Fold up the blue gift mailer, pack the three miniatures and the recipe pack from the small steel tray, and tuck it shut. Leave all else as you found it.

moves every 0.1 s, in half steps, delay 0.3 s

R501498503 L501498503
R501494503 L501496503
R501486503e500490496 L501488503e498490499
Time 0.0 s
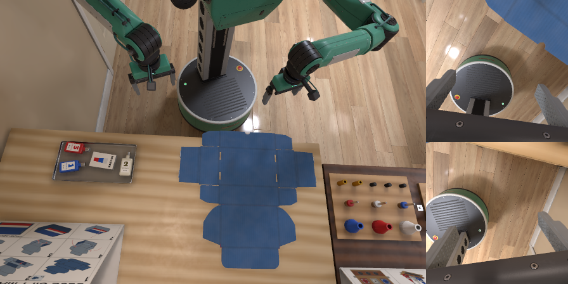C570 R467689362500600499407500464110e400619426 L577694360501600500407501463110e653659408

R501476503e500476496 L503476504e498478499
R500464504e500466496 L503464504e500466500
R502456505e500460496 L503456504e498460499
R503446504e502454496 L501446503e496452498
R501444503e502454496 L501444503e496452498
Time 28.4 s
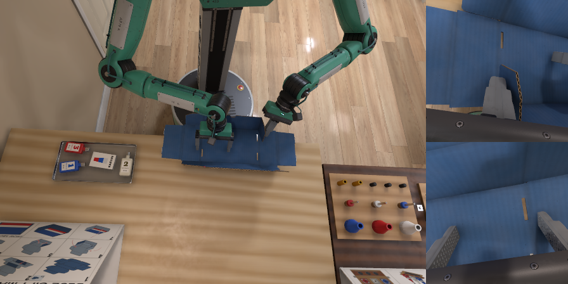C570 R518733322499594465400500504109e434688377 L568725336468581452405472516000e658686423

L469518531507498492500
L483518534e491510504
L491514529501500498500
L497508519
hold
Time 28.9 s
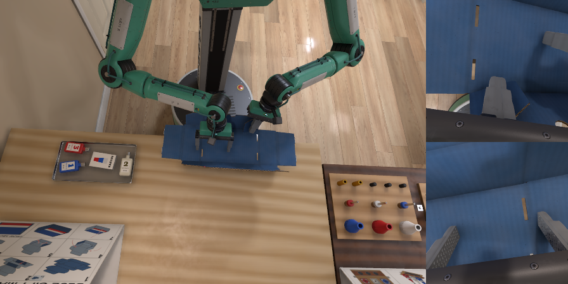C570 R518733322499594465400500504109e434688377 L556728341476590464403479513000e646691412

L502496492
L506490476499500502500
L516480463494500503500
L527476460489500508500
L541478463489500512500
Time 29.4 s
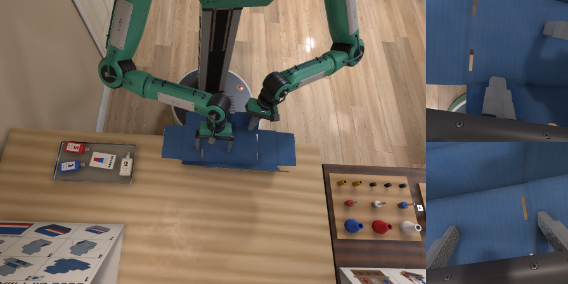C570 R518733322499594465400500504109e434688377 L556729343476590464403480514000e647691412

L551486469492500514500
L554500473510498515500
L551512473529494514500
L538514477534494512500
L523514488530496508500
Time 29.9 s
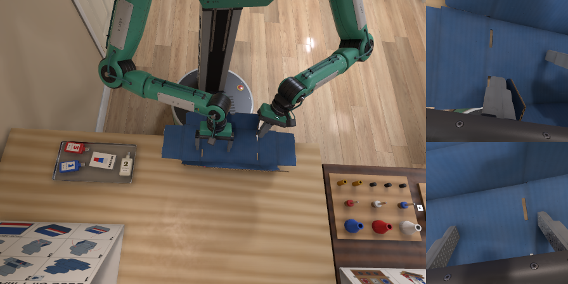C570 R518733322499594465400500504109e434688377 L566725334468585458405472515000e654687414

L509508496517498502500
L503502499506498501500
hold
hold
L505498496502502501500
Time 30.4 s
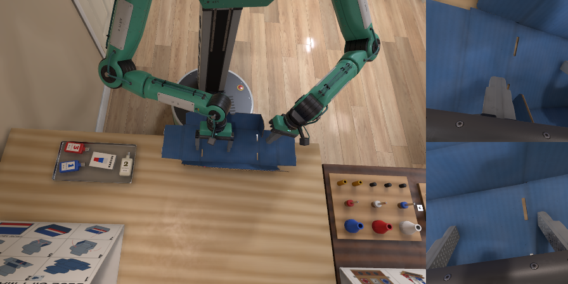C570 R518733322499594466400500504109e434688377 L573728330463590477407463504000e656683411

L511496488504502505500
L527490472510506510500
L541488454519510515500
L549488436524514522500
L547492423527516526500
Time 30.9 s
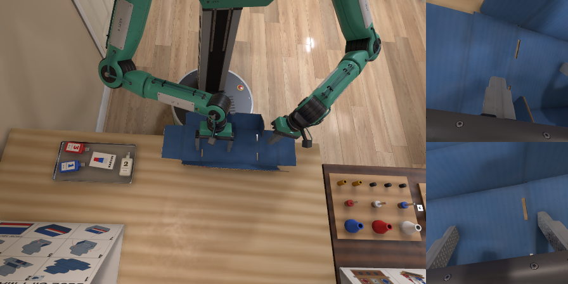C570 R518733322499594465400500504109e434688377 L575727328460589480408460503000e656682410

L536504415524516527500
L523516412523516524500
L507520417520514522500
L494516424516512520500
L478510444509508516500
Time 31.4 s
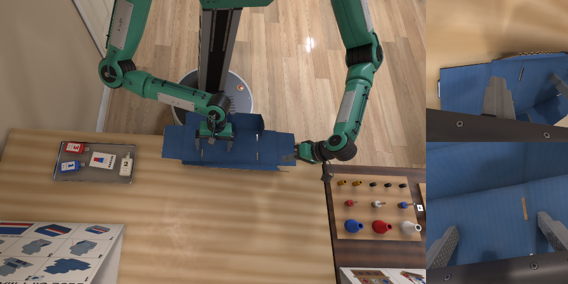C570 R518733322499594465400500504109e434688377 L586726309441580505420440504000e651677396

L467506465504504514500
L465504497499498511500
L467502523495494509500
L482504545493490505500
L494502556489486503500e564542583
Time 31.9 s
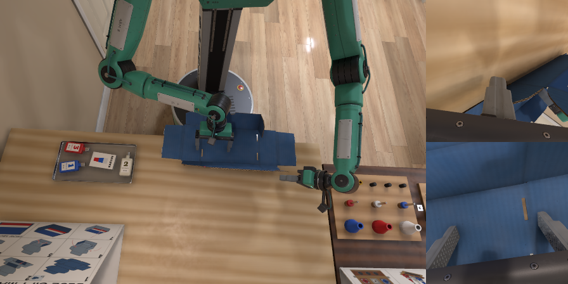C570 R518733322499594466400500504109e434688377 L582729294429568518432427503000e630672375

L498496561483480502500
L493490558478474502500
L485484551475470500500
L475478546473470494500
L464480537476478482500
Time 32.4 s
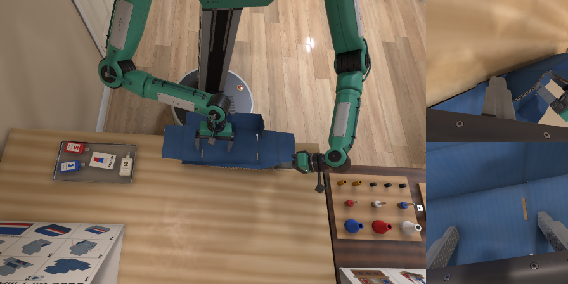C570 R518733322499594465400500504109e434688377 L579729307425566501434425503000e641682392

L452484528483486468500
L446492516489492457500
L444498506490496451500
L445506497489496450500
L447510489487494454500
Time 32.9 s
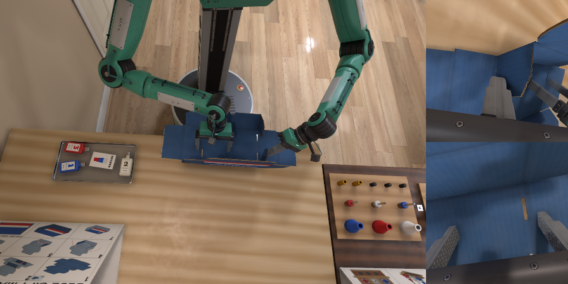C570 R518733322499594465400500504109e434688377 L570724317439575473422438503000e652686411

L454514479485494464500
L465516472486496476500
L478520470485496485500
L488518473488496493500
L494514483492498498500
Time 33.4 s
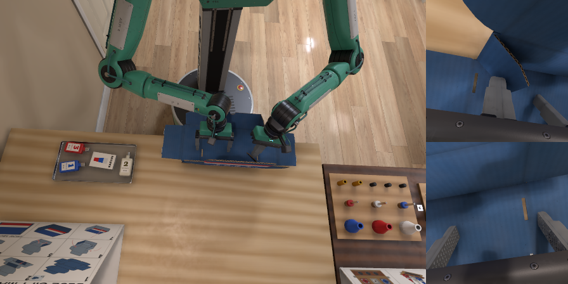C570 R518733322499594465400500504109e434688377 L557727314473588461404472504000e641687399

hold
L505494512504502500500
L512484527512504502500
L528476536525506509500
R497520501502498501487 L541474537535510515500
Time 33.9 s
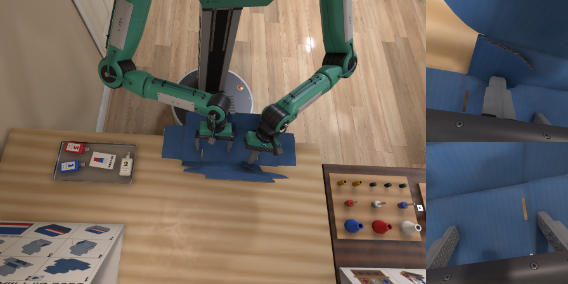C570 R518733322499594465400500504109e434688377 L554730310478586454403477504000e635689396

R495506504 L558476527532510513500
R490490506502498501463 L567478519520506509500
R482478508 L561482527507502499500
R475468512501498498472 L546480541499500490512
R471474516505500491500 L524472543495500481500
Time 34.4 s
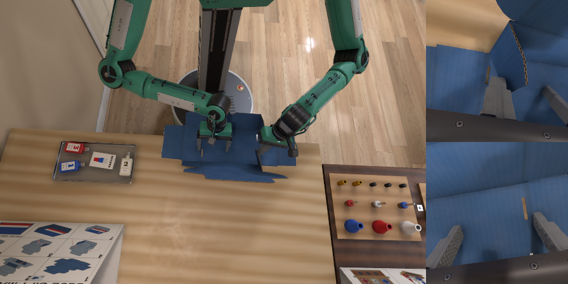C570 R518733323499594466400500504087e434688377 L565724317468592476405468504000e644684398

R463486514510500485472 L505460528496500475534
R454494509516500479500e438478525 L486460513498500474500
R443496507520500472474e425470532 L476468503498500478530
R432492499523496462500 L470480501501500482500
R422490489523492454500 L469492503502500485531
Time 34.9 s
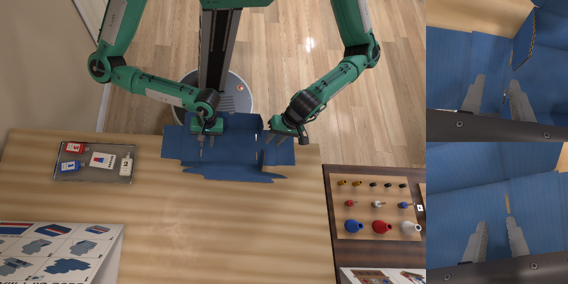C570 R511728325506596471400507504023e425686380 L573716325481595475402481505038e652680401

R418488471522492448500 L466498499502500488500
R424490456521492445500 L464502499503500490522e461496463
R443500439520490452500 L465518492505500491500
R462514429520488461500 L469540485506500494504
R485518423517486468500 L477556483505500496500
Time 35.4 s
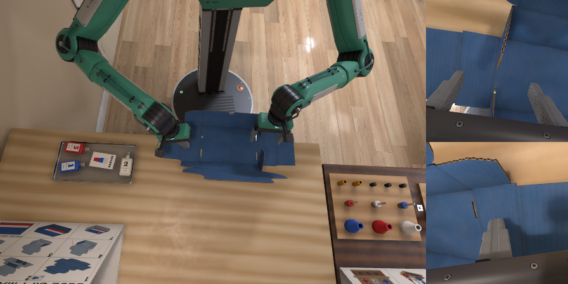C570 R491726321543590491410543504000e403675391 L565713325495597476400496505100e643679391

R501514420514486475500 L486564483
R513506436510490482500 L494560490
R516500459504494489500 L498550495
R512498482501498494500 L501540498
L501534498
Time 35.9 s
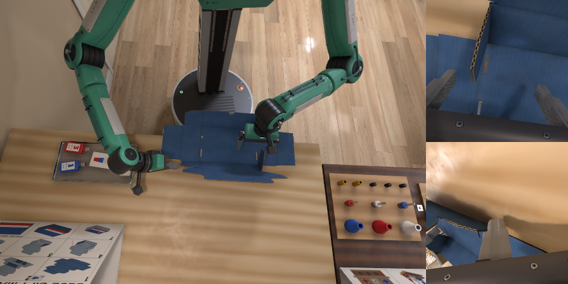C570 R484729301569572510428569504000e410677384 L558726321499598480400500505110e633681386

L500522500
hold
hold
hold
R516500500497500496500 L502518501
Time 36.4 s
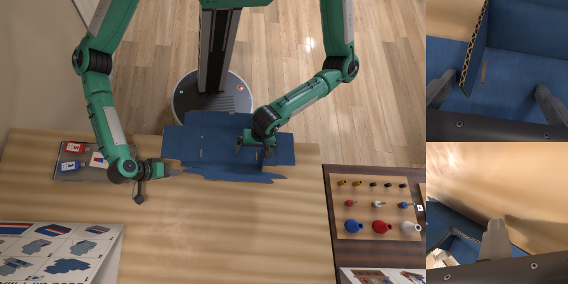C570 R486729298572568512431572503000e417678378 L558733320499598479400500505110e632684388

R531502506495502493500 L502522501
R528502524494506494500
R515502543491510495500
R506500556489514496500
R505498557487518499500
